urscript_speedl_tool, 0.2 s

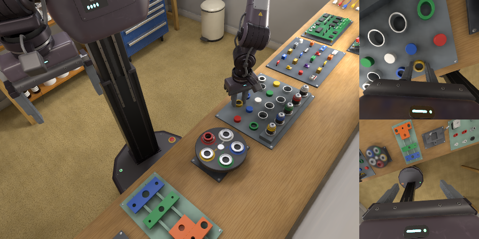R -249 323 337, 0 100 0, -83 0 -55, 110. L 158 710 670, 0 100 0, -95 0 -31, 31. Base. Camera 1581, -8 76 64, 99 10 0

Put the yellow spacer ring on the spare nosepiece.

speedl(in_tool([0.000, 0.000, 0.000, 0.00, 0.00, 0.00]), a=5) # right
rq_move(0) # right
speedl(in_tool([0.004, 0.006, -0.026, 0.00, 0.00, 0.00]), a=5) # left
rq_move(255) # left
set_base([0.000, 0.000, 0.00])
